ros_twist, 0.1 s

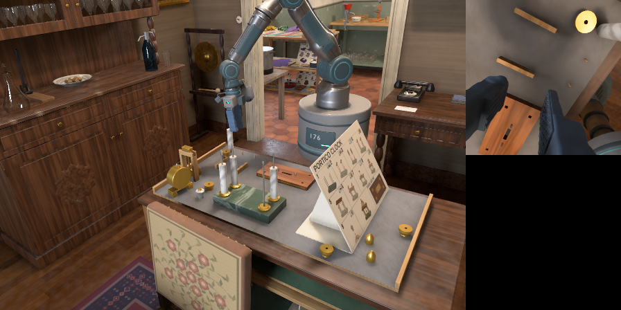R 440 -266 200, -1 12 -99, -99 -16 -1, 39. Base. Camera 1615 580 796, -71 -54 -45, -58 81 -6

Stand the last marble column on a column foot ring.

twist: {linear: {x: -0.155, y: -0.201, z: -0.051}, angular: {x: -0.17, y: -0.02, z: 0.11}}
gripper: {position: 0.039}
cmd_vel: {linear: {x: 0.000, y: 0.000}, angular: {z: 0.00}}
